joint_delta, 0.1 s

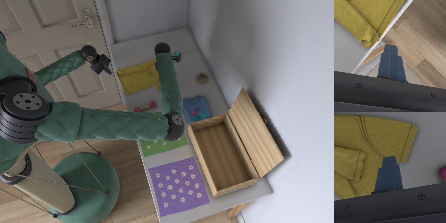R joints 55 24 -79 86 -122 84 -99, 774 -12 873, 1 0 -100, -35 -94 0, 0. L joints -13 17 -10 125 16 -86 -66, 535 220 852, 36 -14 -92, -93 -13 -34, 0. Torso joints 891. Base. Camera 181 -830 2155, 31 41 -86, 79 -61 -1

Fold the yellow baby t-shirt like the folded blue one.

R500530504527507503496500 L489480500525478504528501 B500500500
